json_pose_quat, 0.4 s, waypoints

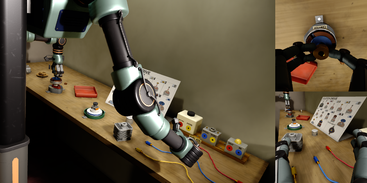R 406 -322 138, 49 87 -7, 87 -48 14, 126, tips 0 -75 146, 12 74 147, -12 74 147. L 402 498 101, 0 0 -100, 15 99 0, 20, tips 0 21 129, 12 -18 129, -12 -16 130. Base. Camera -410 -789 599, 75 57 -33, 65 -75 17
{"right": {"position": [0.406, -0.322, 0.138], "rotation": [0.300, -0.604, -0.413, -0.612], "gripper": 0.126, "thumb": [0.000, -0.075, 0.146], "index": [0.012, 0.074, 0.147], "middle": [-0.012, 0.074, 0.147]}, "left": {"position": [0.402, 0.498, 0.101], "rotation": [0.000, -0.074, -0.997, -0.001], "gripper": 0.020, "thumb": [0.000, 0.021, 0.129], "index": [0.012, -0.018, 0.129], "middle": [-0.012, -0.016, 0.130]}, "base": [0.000, 0.000, 0.000]}

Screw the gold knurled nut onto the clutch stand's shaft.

{"right": {"rotation": [0.301, -0.604, -0.413, -0.612]}, "left": {"position": [0.403, 0.498, 0.100], "rotation": [0.001, -0.487, -0.873, -0.002], "gripper": 0.006, "thumb": [0.000, 0.010, 0.125], "index": [0.012, -0.007, 0.124], "middle": [-0.012, -0.006, 0.124]}}
